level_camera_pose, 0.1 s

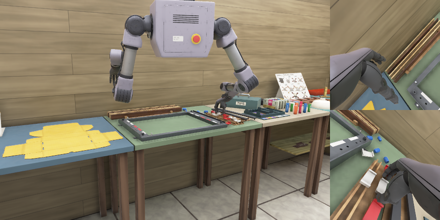R 417 426 1806, -2 100 4, -46 -4 89, 52, tips 15 13 124, 23 80 125, 5 80 125, -11 40 66, -27 38 60. L -307 206 1641, 0 100 0, 21 0 -98, 96, tips 15 12 123, 26 -105 124, 5 -106 125, -16 -106 122, -40 -102 103. Base. Camera 462, 0 22 98, 100 0 0
R604606701498600504454496589052t500500500i500500500m500500500r500500500l500500500 L423552660500600500521500402096t500500500i500500500m500500500r500500500l500500500 B500500500

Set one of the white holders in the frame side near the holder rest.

R604607702498600504454496589052r500500501l500500501
